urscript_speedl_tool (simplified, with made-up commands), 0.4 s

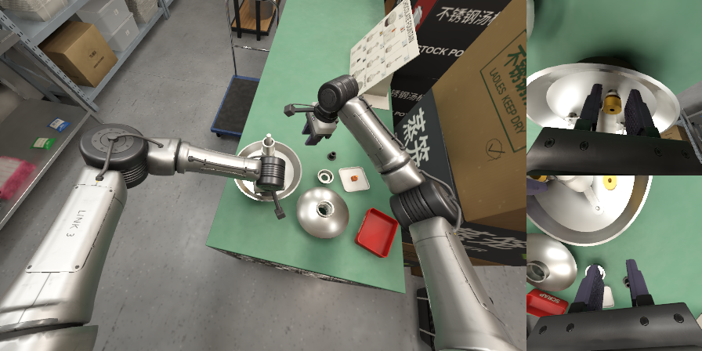R 152 527 392, -19 98 -3, -14 0 99, 33. L 15 626 255, -3 98 19, -99 0 -13, 33. Base. Camera 716, 0 90 43, 100 0 0

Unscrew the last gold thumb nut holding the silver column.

right: speedl(in_tool([0.000, 0.000, 0.000, 0.00, 0.00, 0.00]), a=5)
right: rq_move(165)
left: speedl(in_tool([-0.011, 0.026, 0.002, 0.40, -0.01, 2.06]), a=5)
left: rq_move(165)
set_base([0.000, 0.000, 0.000])
